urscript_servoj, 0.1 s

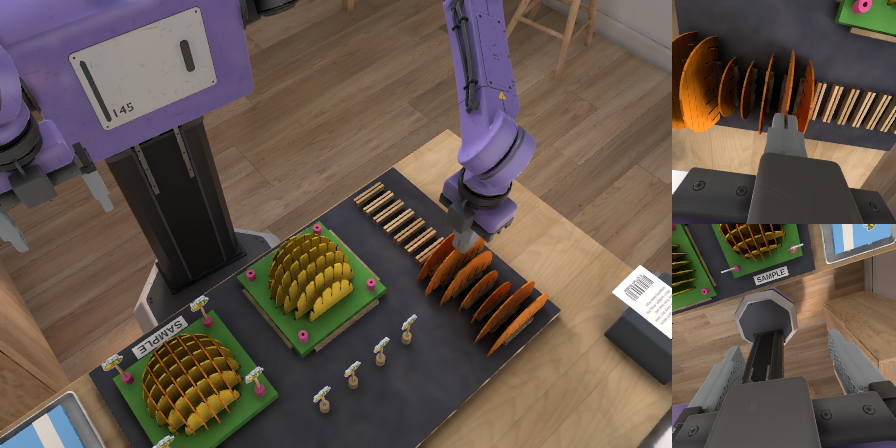R joints 153 59 60 127 91 116 -157, 340 -199 302, 0 0 -100, 0 -100 0, 94. L joints 120 42 48 85 -40 -87 -28, 569 283 123, -1 0 -100, -99 -10 1, 1. Torso joints 763. Base. Camera 849 -136 847, -47 31 -82, 56 83 -1
servoj([2.6784, 1.0240, 1.0558, 2.2154, 1.5938, 2.0203, -2.7418]) # right
rq_move(0) # right
servoj([2.1011, 0.7368, 0.8371, 1.4820, -0.6902, -1.5238, -0.4882]) # left
rq_move(251) # left
set_torso([0.763])
set_base([0.000, 0.000, 0.0000])

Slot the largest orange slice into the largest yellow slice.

servoj([2.6789, 1.0255, 1.0558, 2.2174, 1.5935, 2.0200, -2.7407]) # right
servoj([2.1627, 0.7407, 0.8608, 1.4790, -0.6239, -1.6228, -0.4343]) # left
rq_move(255) # left
set_base([0.000, 0.000, 0.0002])
